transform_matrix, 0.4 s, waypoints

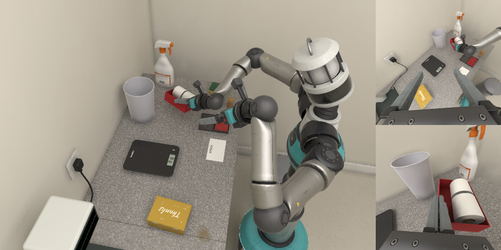R 570 -239 129, 79 -39 -47, -53 -82 -22, 1. L 367 126 427, 57 -46 -68, -68 -73 -9, 80. Camera 314 850 1152, 13 -67 -73, -98 -19 1
right matrix: 0.294 -0.532 0.794 0.570 -0.426 -0.816 -0.389 -0.239 0.856 -0.224 -0.466 0.129; gripper: 0.001
left matrix: 0.454 -0.683 0.572 0.367 -0.515 -0.725 -0.457 0.126 0.727 -0.087 -0.682 0.427; gripper: 0.080

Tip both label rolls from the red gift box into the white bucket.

right matrix: 0.321 -0.403 0.857 0.564 -0.503 -0.839 -0.206 -0.219 0.802 -0.365 -0.472 0.230; gripper: 0.000
left matrix: 0.455 -0.682 0.572 0.367 -0.515 -0.726 -0.456 0.126 0.727 -0.088 -0.681 0.427
